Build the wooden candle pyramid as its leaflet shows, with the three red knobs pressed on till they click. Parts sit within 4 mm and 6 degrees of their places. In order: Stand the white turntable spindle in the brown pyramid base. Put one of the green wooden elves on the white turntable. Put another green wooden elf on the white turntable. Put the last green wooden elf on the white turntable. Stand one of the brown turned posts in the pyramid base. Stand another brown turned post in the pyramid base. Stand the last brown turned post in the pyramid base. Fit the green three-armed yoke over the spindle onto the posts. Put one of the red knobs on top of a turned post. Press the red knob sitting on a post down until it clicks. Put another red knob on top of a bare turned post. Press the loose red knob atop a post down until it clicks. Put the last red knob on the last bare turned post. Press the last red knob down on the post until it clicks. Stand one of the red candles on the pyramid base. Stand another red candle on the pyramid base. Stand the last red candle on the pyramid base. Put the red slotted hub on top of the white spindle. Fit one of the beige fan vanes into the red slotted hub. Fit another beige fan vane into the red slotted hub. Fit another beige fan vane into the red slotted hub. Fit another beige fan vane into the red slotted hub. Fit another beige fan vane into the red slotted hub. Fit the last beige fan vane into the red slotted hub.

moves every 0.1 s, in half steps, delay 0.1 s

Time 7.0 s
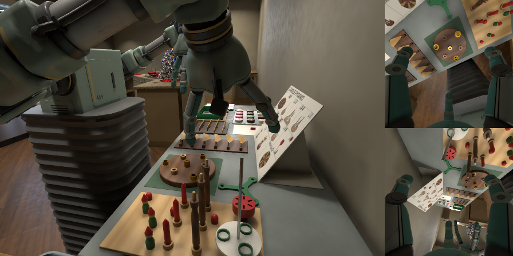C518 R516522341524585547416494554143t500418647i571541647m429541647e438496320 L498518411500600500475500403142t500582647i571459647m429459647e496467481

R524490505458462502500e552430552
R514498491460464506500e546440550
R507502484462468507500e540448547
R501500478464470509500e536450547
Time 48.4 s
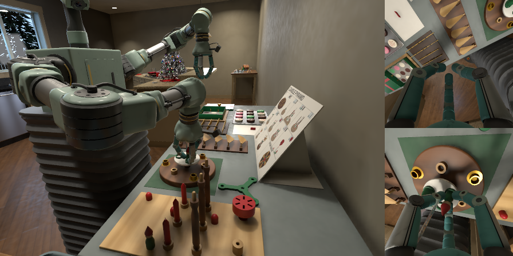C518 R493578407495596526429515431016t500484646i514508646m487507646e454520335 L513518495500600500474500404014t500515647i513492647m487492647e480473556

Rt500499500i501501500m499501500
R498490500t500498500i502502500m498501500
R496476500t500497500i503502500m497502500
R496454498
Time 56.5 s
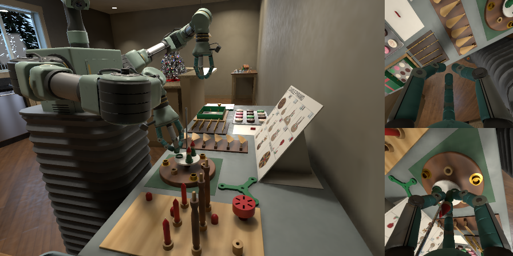C518 R483571415528596492476515596016t500484646i514508646m487507646e467513350 L513518495500600500474500403014t500515647i513492647m487492647e480473556

R502512508
R500512502
R498510500
hold
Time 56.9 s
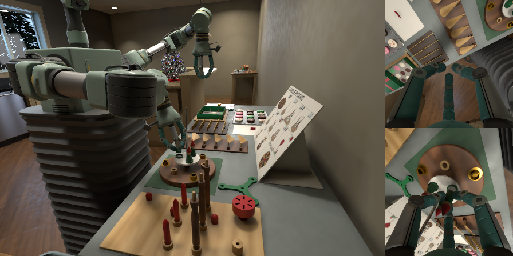C518 R484573417528596492476515596016t500484646i514508646m487507646e467513352 L513518495500600500474500404014t500515647i513492647m487492647e480473556

hold
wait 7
R496498496
hold
hold
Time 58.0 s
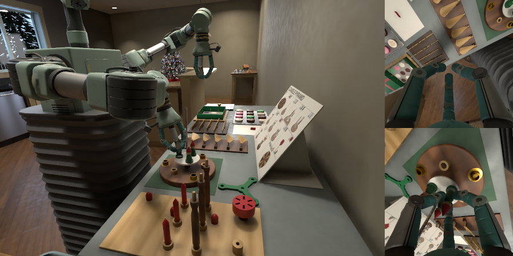C518 R484574417528596493476514596016t500484646i514508646m487507646e467514351 L513518495500600500474500403014t500515647i513492647m487492647e480473556

hold
hold
R498500498
R498504498
R498510498502500500500
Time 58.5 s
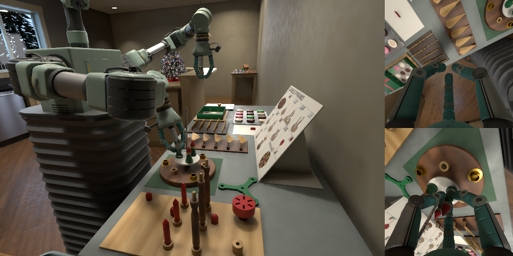C518 R484574417528596493476514596016t500484646i514508646m487507646e467514351 L513518495500600500474500404014t500515647i513492647m487492647e480473556

R498512500
R498514500
R498514500
R496512498
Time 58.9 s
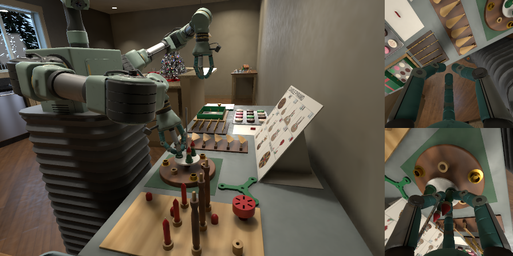C518 R484577417528596493476514596016t500484646i514508646m487507646e467516351 L513518495500600500474500403014t500515647i513492647m487492647e480473556

R496506498
Ri493495497
hold
hold
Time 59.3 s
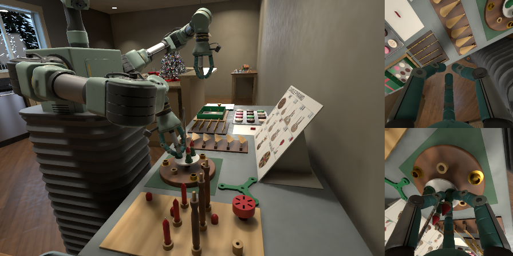C518 R484578417528596493476514596016t500484646i514508646m487507646e466517351 L513518495500600500474500404014t500515647i513492647m487492647e480473556

hold
hold
Rt500503499i496498498m504498498
R498496500t500501500i499500500m501500500
R498494500t500498500i501501500m499501500
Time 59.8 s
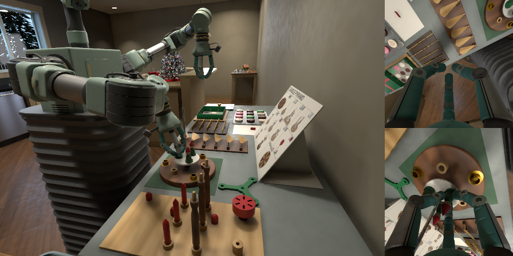C518 R484578417528596493476514596017t500483646i515508647m486507647e466517351 L513518495500600500474500403014t500515647i513492647m487492647e480473556

R498490498t500497500i503501500m497501500
R498474498t500496500i504502500m496502500
R498454496m496502500
R494426492500500502500t500498500m497502500
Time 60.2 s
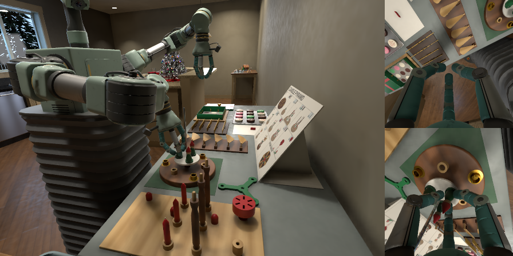C518 R484575417528596493476514596024t500480647i518510647m483509647e467515351 L513518495500600500474500403014t500515647i513492647m487492647e480473556

R487408478500498502500t500499500i501501500m498502500
R472414447498492508500t500499500
R460432409499484514500
R475448381499478518500
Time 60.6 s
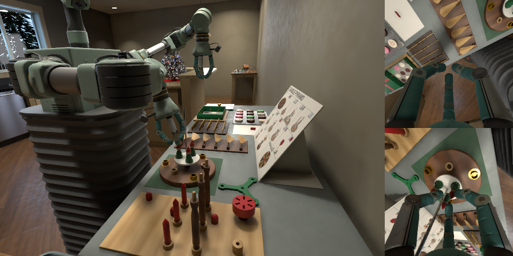C518 R481562411525597493472514595028t500479647i519510647m481511647e463506344 L513518495500600499474499403014t500515647i513492647m487492647e480473556

R501456366501476522500
R535458367501476522500
R559458372501476522500
R577460379503476520500
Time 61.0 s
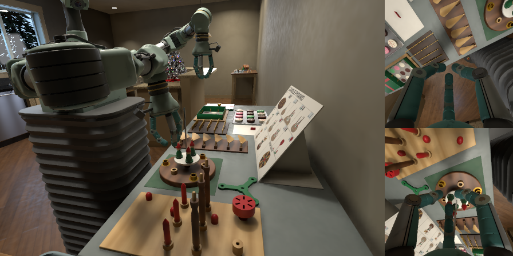C518 R483556390514599496459509591028t500478647i519510647m481511647e449500328 L513517495500600500474500404014t500515647i513492647m487492647e480473556

R586460383503474520500
R588460387503474520500
R586464389503476518500
R574472403502482512500
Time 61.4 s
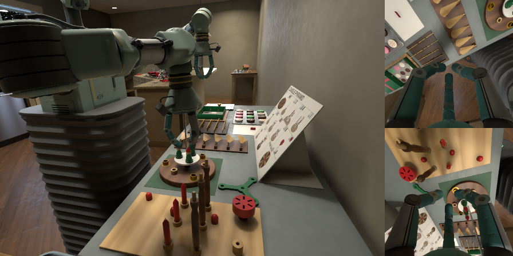C518 R497550372503600499447502584028t500478647i519510647m481511647e444494325 L513518495500600500474500403014t500515647i513492647m487492647e480473556

R561482422500488508500
R538496449
R521506471
R508510488
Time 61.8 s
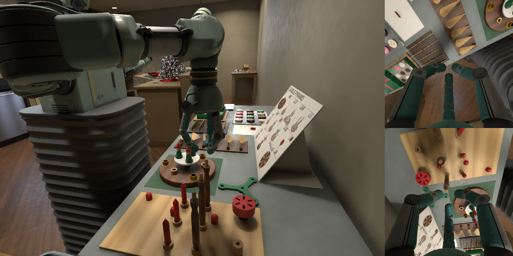C518 R505549362499600500442499582028t500478647i519510647m481511647e445492326 L513518495500600500474500404014t500515647i513492647m487492647e480473556

R502508496500500498500
hold
hold
hold
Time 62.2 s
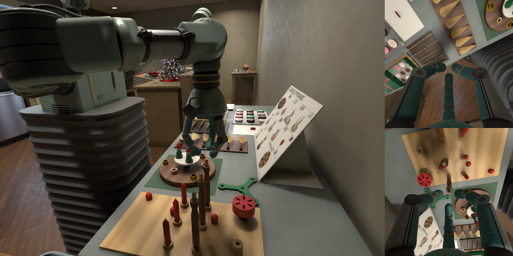C518 R506550362500600500442500582028t500478647i519510647m481511647e445493326 L513518495500600500474500403014t500515647i513492647m487492647e480473556

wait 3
R496514500
R494534500
R494560500
R496578500500500498500
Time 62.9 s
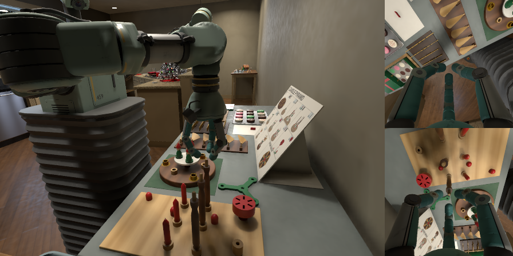C518 R505554362500600500442500582028t500478647i519510647m481511647e445496325 L513518495500600500474500403014t500515647i513492647m487492647e480473556

R498586500
R498586500
R496572500
R496556500
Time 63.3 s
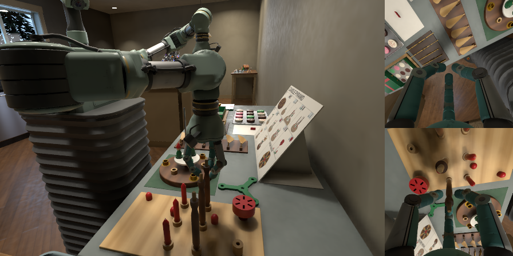C518 R505568362500600500442500582028t500478647i519510647m481511647e445504325 L513518495500600500474500403014t500515647i513492647m487492647e480473556

R496534500
hold
hold
R498500500
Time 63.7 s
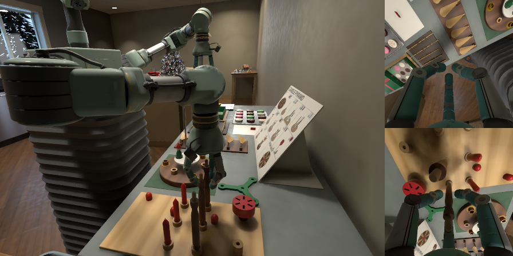C518 R505572362500600500442500582028t500478647i519510647m481511647e445507325 L513518495500600500474500404014t500515647i513492647m487492647e480473556

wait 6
R498496502
hold
hold
Rt500505500i495498500m505497500
hold
Rt500505500i495497500
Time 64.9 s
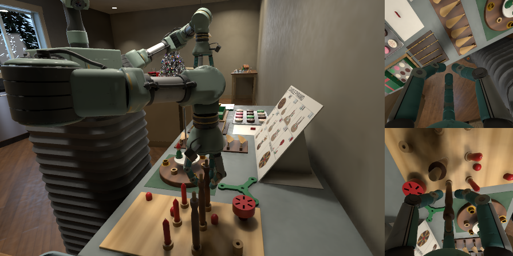C518 R505572362500600500442500582024t500480647i517510647m483510647e445507325 L513518495500600500474500403014t500515647i513492647m487492647e480473556

Rt500505500i495497500m505497500
Rt500505500i495497500m505497500
Rt500505500i495497500m505497500
Rt500503498i495497497m505497497
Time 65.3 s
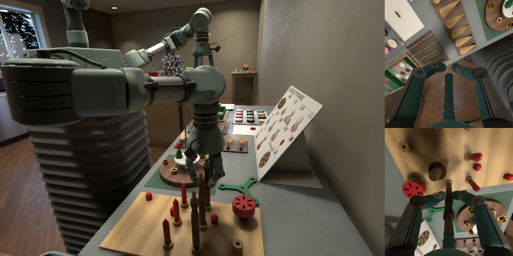C518 R505572362500600500442500582013t500486647i513507648m487507647e445506325 L513518495500600500474500404014t500515647i513492647m487492647e480473556

Rt500511494i485491490m515491490
Rt500518489i476486482m524486482
Rt500521487i474485480m526486480
R496488500t500520488i474486481m525486482
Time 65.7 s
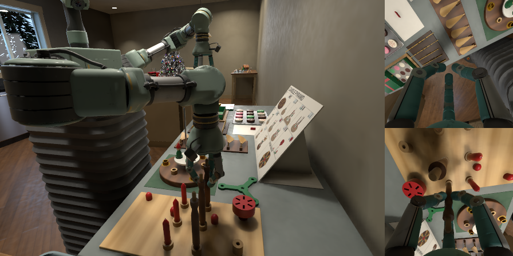C518 R506572362500600500442500582010t500487646i511506646m489506646e445507325 L513518495500600500474500403014t500515647i513492647m487492647e480473556

R496468500
R501446516
R506430544
R511432582
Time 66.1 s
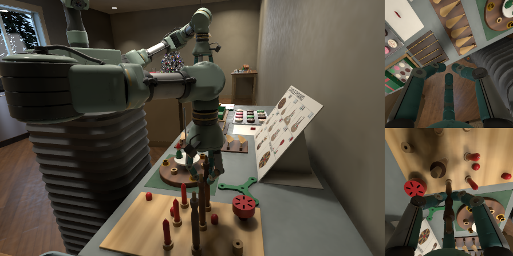C518 R506568363500600500442500582010t500487646i511506646m489506646e446503325 L513517495500600500474500404014t500515647i513492647m487492647e480473556

R516446615
R519464635
R522478647
R520482649
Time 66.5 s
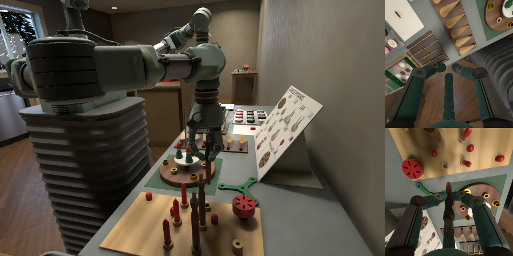C518 R508560380500600500442500582010t500487646i511506646m489506646e456500335 L513518495500600500474500403014t500515647i513492647m487492647e480473556

R518484651
R510486650
R500486650
R478486645
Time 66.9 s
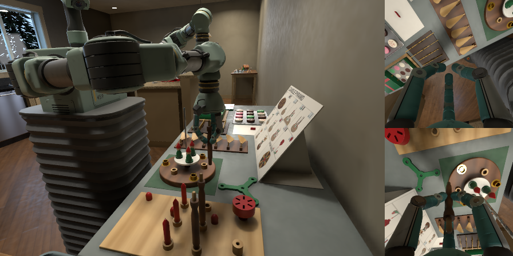C518 R511558403500600499442501582010t500487646i511506646m489506646e467499351 L513518495500600500474500404014t500515647i513492647m487492647e480473556

R453486636502500500500
R422488613
R397492582
R390498552
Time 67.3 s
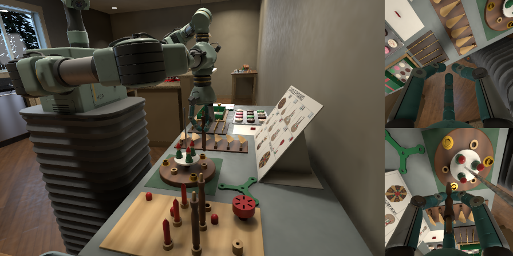C518 R504556424500600500442500582010t500487646i511506646m489506646e472499362 L513518495500600500474499403014t500515647i513492647m487492647e480473556

R401508530
R425518519
R450524512
R470526507
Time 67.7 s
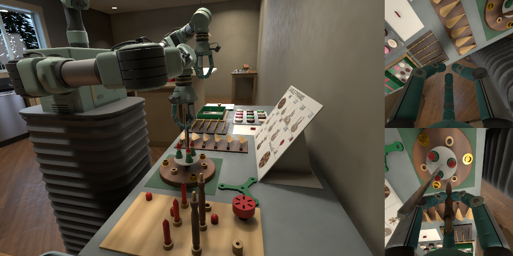C518 R490558430501600500442500582010t500487646i511506646m489506646e472502362 L513517495500600500474500404014t500515647i513492647m487492647e480473556

R484524503
R492520500
R496514498
R496510498
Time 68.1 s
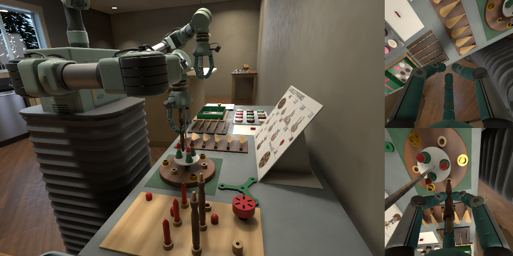C518 R487562431500600500442500582010t500487646i511506646m489506646e472505362 L513518495500600500474500403014t500515647i513492647m487492647e480473556

hold
hold
hold
hold
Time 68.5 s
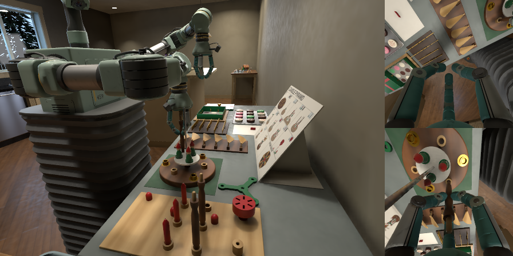C518 R487563430500600500442500582010t500487646i511506646m489506646e472506362 L513518495500600500474500403014t500515647i513492647m487492647e480473556

hold
hold
hold
hold
hold
R498498496
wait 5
R496504498
R496508498
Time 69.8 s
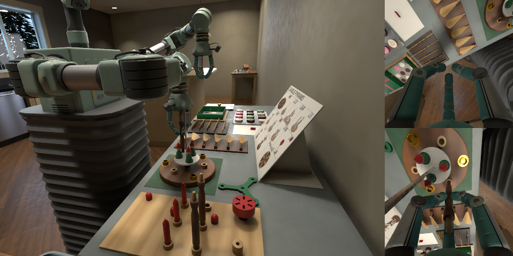C518 R487563430500600500442500582010t500487646i511506646m489506646e472506361 L513518495500600500474500404014t500515647i513492647m487492647e480473556

R496512498
R498510498m524485482
R498510498
R498510498
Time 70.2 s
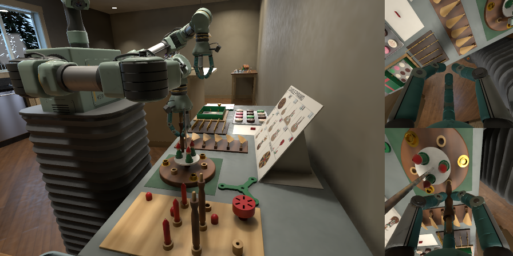C518 R487565430500600500442500582010t500487646i511506646m489506646e472507361 L513518495500600500474500403014t500515647i513492647m487492647e480473556

R498512498
R498512498
R498512498
R498512498
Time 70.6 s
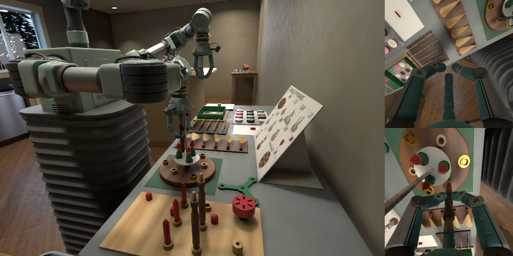C518 R487567430500600500442500582010t500487646i511506646m489506646e472509361 L513518495500600500474500404014t500515647i513492647m487492647e480473556

R496512500
R496510500
hold
R498500498
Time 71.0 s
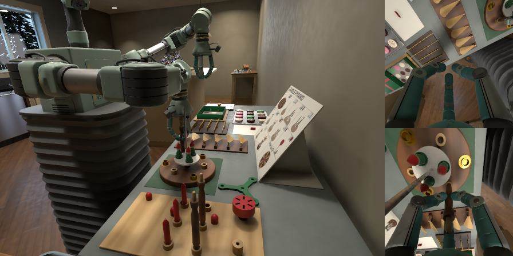C518 R487569430500600500442500582009t500487646i511506646m489506646e472510361 L513518495500600500474500404014t500515647i513492647m487492647e480473556

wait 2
R498498498t500515492i480489487m519488488
Rt500505498i493496497m507496497
R498496498t500499500i501500500m499500500
Rt500498500i502501500m498501500
R496494498t500497499i503502499m497501499
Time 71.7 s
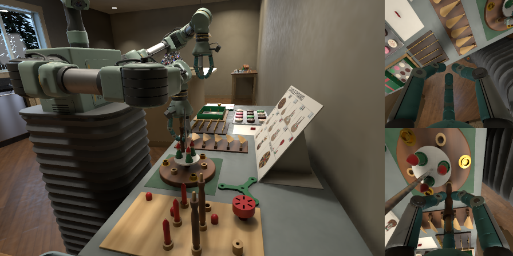C518 R487569430500600500442500582014t500485646i513507647m487507647e472510361 L513518495500600500474500403014t500515647i513492647m487492647e480473556

R496492498t500496499i503502499m497502499
R496476500t500494500i506504500m495503500
R498454500i505503501
R498424500t500497501
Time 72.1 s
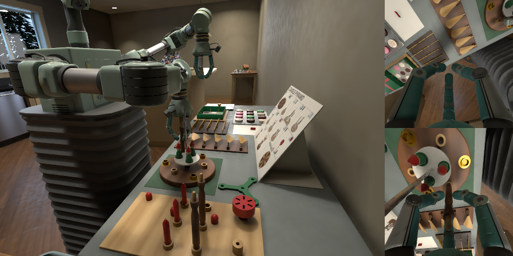C518 R487567430500600500442500582024t500480646i518510646m483509646e472508361 L513518495500600500474500404014t500515647i513492647m487492647e480473556

R498396498i501501500
R498376498
R494364494
R483366477
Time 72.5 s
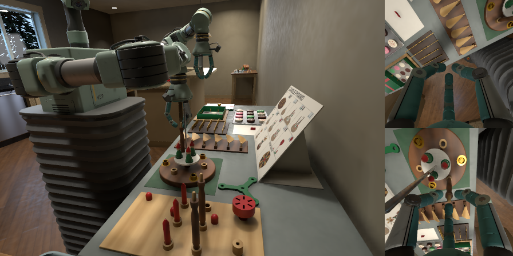C518 R487550430500600500442500582027t500479646i518511646m482510646e472496361 L513518495500600500474500404014t500515647i513492647m487492647e480473556

R470380453
R457418422
R450458394500500502500
R461494373
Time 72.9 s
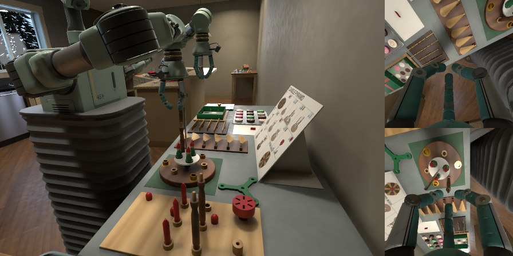C518 R482535421500600500442500582027t500479646i518511646m482510646e466486353 L513518495500600500474499404014t500515647i513492647m487492647e480473556

R483512363
R505520360
R521522359
R531522361
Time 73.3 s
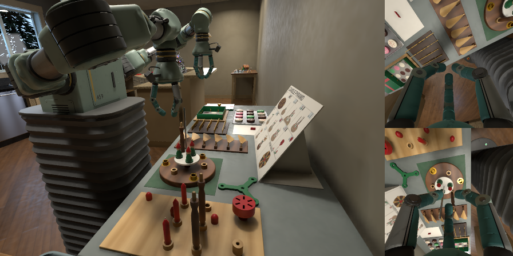C518 R482537399499600501442499582027t500479646i518511646m482510646e454488335 L513518495500600500474500404014t500515647i513492647m487492647e480473556

R539520362
R543520362
R547520364
R549522364
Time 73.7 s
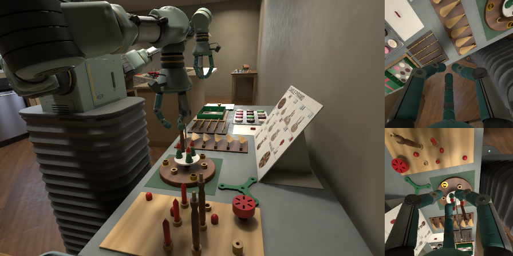C518 R489541378499600501442499582027t500479646i518511646m482510646e443489325 L513518495500600500474500403014t500515647i513492647m487492647e480473556

R549522366
R547524368
R545524376
R538524392
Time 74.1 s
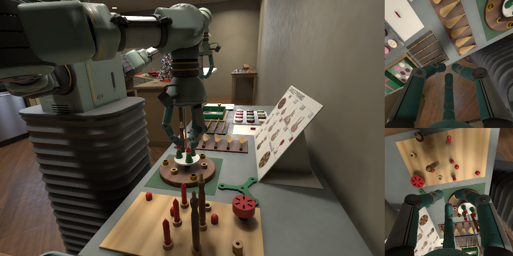C518 R497545357499600501442499582027t500479646i518511646m482510646e437491320 L513518495500600500474500403014t500515647i513492647m487492647e480473556

R531524415
R520524443
R509522470
R502514490
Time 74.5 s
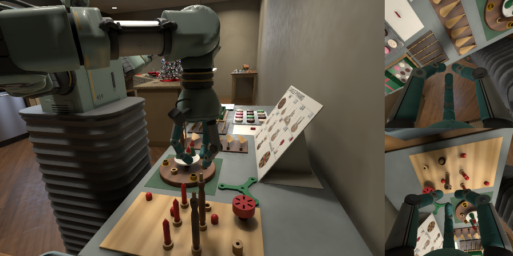C518 R501549346499600501442499582027t500479646i518511646m482510646e436493319 L513517495500600500474500404014t500515647i513492647m487492647e480473556

R498506498
hold
hold
hold
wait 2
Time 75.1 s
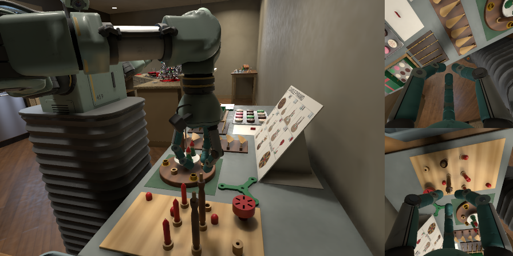C518 R501550346499600500442499582027t500479646i518511646m482510646e436493319 L513517495500600500474500403014t500515647i513492647m487492647e480473556

hold
R498498502
hold
R498498504
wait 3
R498514500500500498500
R498534502
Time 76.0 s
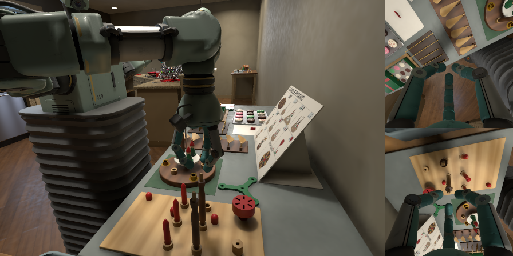C518 R501550346499600500442500582027t500479646i518511646m482510646e436493319 L513517495500600500474500404014t500515647i513492647m487492647e480473556

R498560500
R498578500
R498586500
R498586500
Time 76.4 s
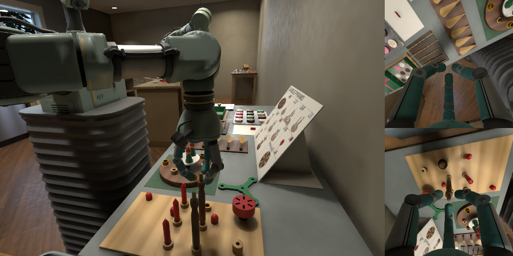C518 R501561346500600500442500582027t500479646i518511646m482510646e436500318 L513517495500600500474500404014t500515647i513492647m487492647e480473556

R498572500
R498556500
R498534500
hold
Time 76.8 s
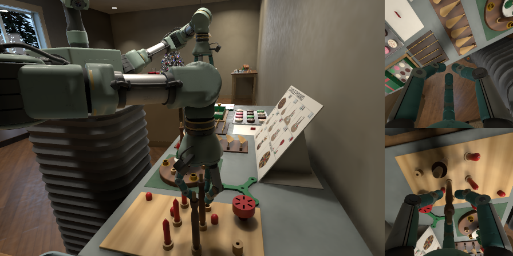C518 R501572346500600500442500582027t500479646i518511646m482510646e436506318 L513518495500600500474500404014t500515647i513492647m487492647e480473556

hold
hold
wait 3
Rt500505500i496498500m504498500
R496498500
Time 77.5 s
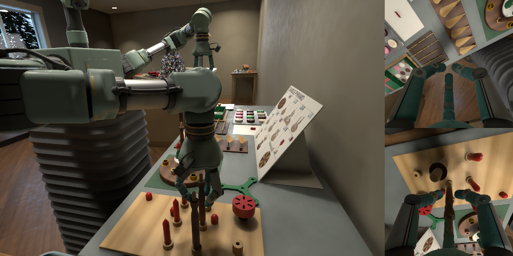C518 R501572346500600500442500582026t500479646i518511646m482510646e436506318 L513517495500600500474500403014t500515647i513492647m487492647e480473556

Rt500505500i496498500m504498500
Rt500505500i496497500m504498500
Rt500505500i496497500m504498500
Rt500505500i496497500m504498500
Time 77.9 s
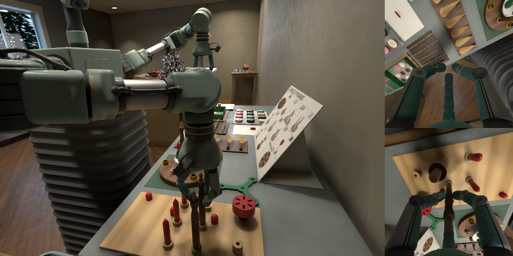C518 R501573346500600500442500582014t500486647i513508647m487508647e436506318 L513517495500600500474500403014t500515647i513492647m487492647e480473556

Rt500501500i499500500m501500500
Rt500507496i490494494m510494494
Rt500515491i480489487m520488487
Rt500521487i474485480m526485480
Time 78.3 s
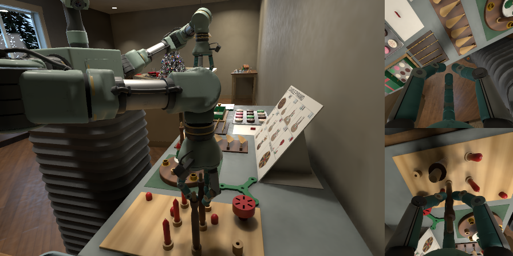C518 R501573346500600500442500582011t500488646i512507646m488507646e436506318 L513518495500600500474500403014t500515647i513492647m487492647e480473556

R498486502t500519488i475486482m525486482
R498466502m524486482
R501452520
R506448554t500518489
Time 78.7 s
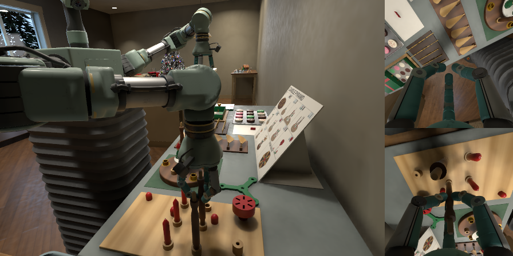C518 R501569346500600500442500582010t500489645i511507646m489507646e436504318 L513518495500600500474500404014t500515647i513492647m487492647e480473556

R504456592
R491468620
R471476635
R453480640
